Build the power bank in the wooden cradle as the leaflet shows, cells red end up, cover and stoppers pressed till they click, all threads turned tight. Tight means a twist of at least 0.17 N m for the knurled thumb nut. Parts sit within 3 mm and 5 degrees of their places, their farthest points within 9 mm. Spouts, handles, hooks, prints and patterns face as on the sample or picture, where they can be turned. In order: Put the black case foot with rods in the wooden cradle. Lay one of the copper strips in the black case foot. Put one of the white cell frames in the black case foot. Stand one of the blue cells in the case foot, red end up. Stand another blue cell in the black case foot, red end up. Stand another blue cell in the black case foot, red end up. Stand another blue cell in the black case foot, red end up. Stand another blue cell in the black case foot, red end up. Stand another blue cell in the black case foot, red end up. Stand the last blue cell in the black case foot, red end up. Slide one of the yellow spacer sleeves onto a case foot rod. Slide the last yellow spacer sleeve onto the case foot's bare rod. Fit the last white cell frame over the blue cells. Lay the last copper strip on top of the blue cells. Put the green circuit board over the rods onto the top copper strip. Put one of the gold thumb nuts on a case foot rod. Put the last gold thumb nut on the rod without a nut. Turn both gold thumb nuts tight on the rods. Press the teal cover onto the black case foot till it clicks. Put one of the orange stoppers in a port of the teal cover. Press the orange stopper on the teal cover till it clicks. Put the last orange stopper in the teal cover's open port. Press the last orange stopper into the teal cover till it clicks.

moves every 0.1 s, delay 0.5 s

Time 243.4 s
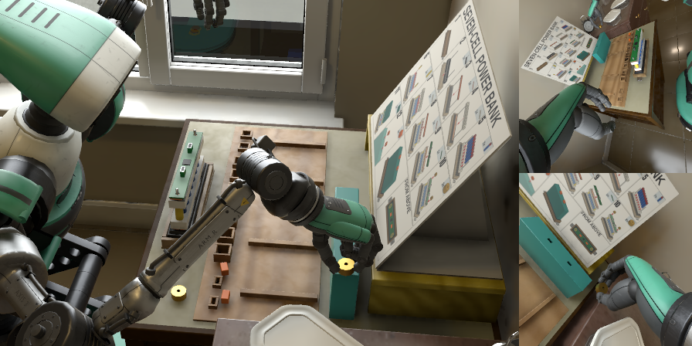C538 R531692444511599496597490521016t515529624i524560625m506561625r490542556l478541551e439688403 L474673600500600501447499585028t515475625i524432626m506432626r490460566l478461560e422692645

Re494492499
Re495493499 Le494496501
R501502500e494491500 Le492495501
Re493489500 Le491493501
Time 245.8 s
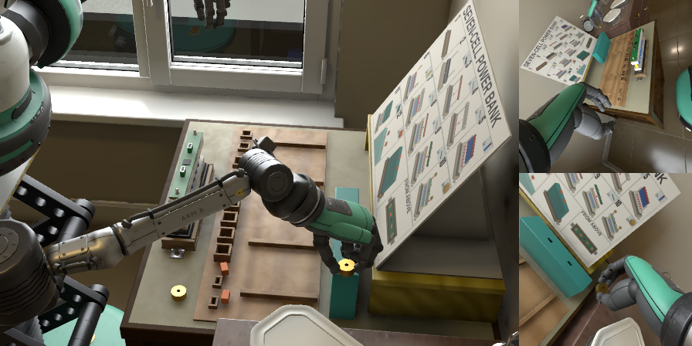C538 R531693444510599496597491521016t515530624i524560625m506561625r490542556l478541551e426656406 L474673600499600501447499585028t515475625i524432626m506432626r490460566l478461560e399672645

Re498485505 Le491484499
Re498485505 Le491484499
R500499500e498485506 Le492484499
Re498485506 L500499500e492482499
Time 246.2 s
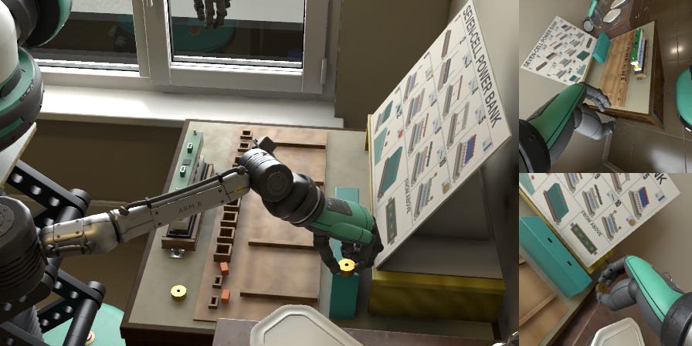C538 R531692444511599496597491521016t515530624i524560625m506561625r490542556l478541551e424647408 L474673600499600501447499585028t515475625i524432626m506432626r490460566l478461560e394663645

Re499485506 Le492481499
Re499485506 Le492482499
Re499487506 Le494484499
R500499501e499489505 Le495486499
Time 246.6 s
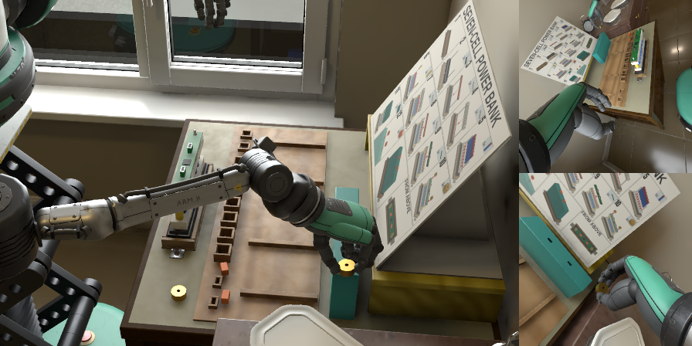C538 R531693444511599496597491521016t515530624i524560625m506561625r490542556l478541551e424643410 L474673600499600501447499585028t515475625i524432626m506432626r490460566l478461560e391658645

Rt500515495i498491497r500501500e500491504 L500499500e496489500
R500499500e499492503 Le497491500
Re499494503 Le498492500
R500497500e499494502 Le498493499
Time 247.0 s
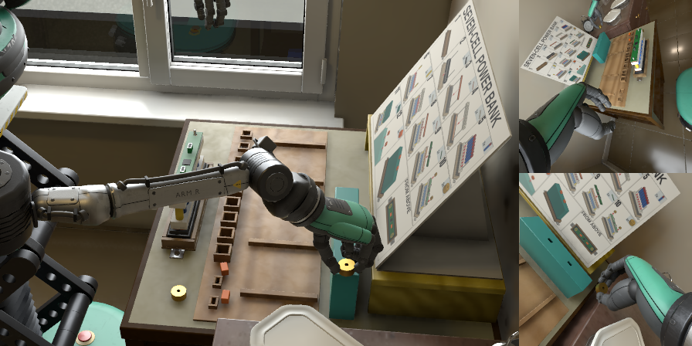C538 R531692444511599496597491521016t515530624i524560625m506561625r490542556l478541551e423636413 L474673600499600501447499585028t515475625i524432626m506432626r490460566l478461560e388650644

Re499495502
L499498499
hold
Rt503515496m501493497 L500499500
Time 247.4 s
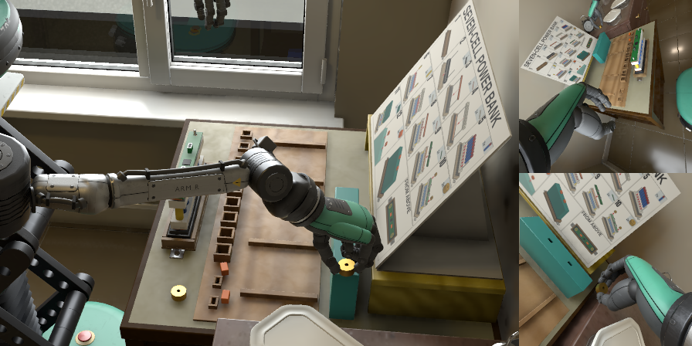C538 R531693444511599496597491521016t514530624i524560625m506561625r490542556l478541551e423632415 L474673600499600501447499585028t515475625i524432626m506432626r490460566l478461560e386645644

hold
hold
hold
R494498510
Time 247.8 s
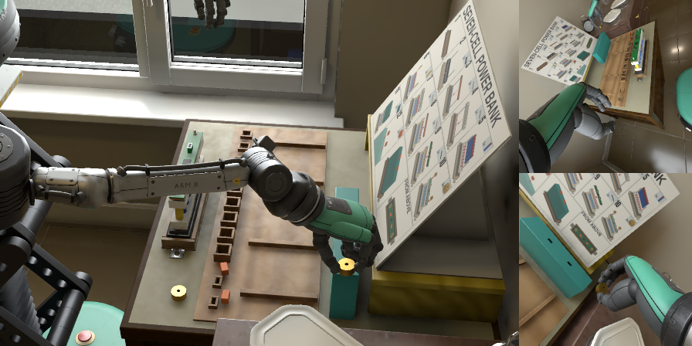C538 R531692444511599496597490521016t513529624i524560625m506561625r490543556l478541551e423630416 L474673600499600501447499585028t515475625i524432626m506432626r490460566l478461560e386643644

R487499521
R479499532500499500500
R474499540500498501500
R472498545e498498498
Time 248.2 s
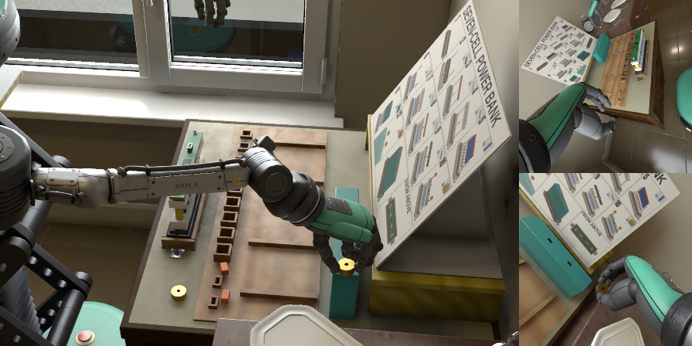C538 R531692444511599496597490521016t514529624i524560625m507561625r490543556l478541551e423631416 L474673600499600501447499585028t515475625i524432626m506432626r490460566l478461560e386643644

R471499547500498501500
R471499548500498501500
R470500548500498502500
R471499548
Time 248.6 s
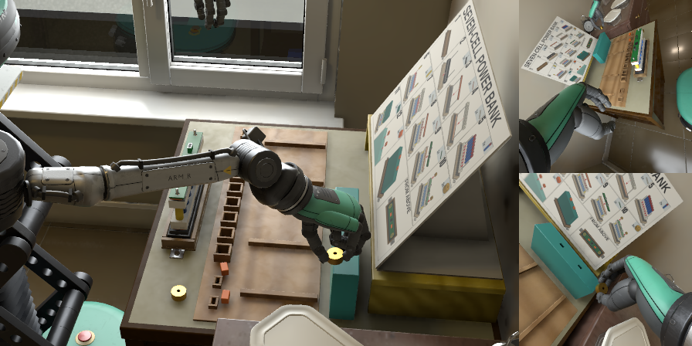C538 R526692452511599496597490522016t514529624i524560625m507561625r490543556l478541551e421631414 L474673600499600501447499585028t515475625i524432626m506432626r490460566l478461560e386643644

R471499547500498502500e509503510
R470499547e511502513
R470499547499498501500
R470499548499498501500
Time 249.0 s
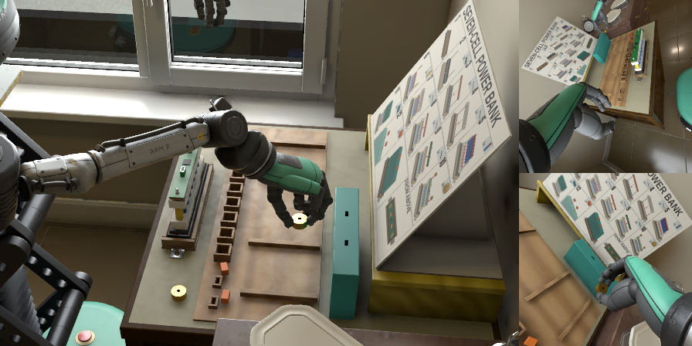C538 R514692471510599496597491524016t514529624i524560625m507561625r490543556l478541551e421631414 L474673600499600501447499585028t515475625i524432626m506432626r490460566l478461560e386642644

R471500548500498501500
R471499547500498502500
R470499547e517505527
R470499547500498501500e517504530
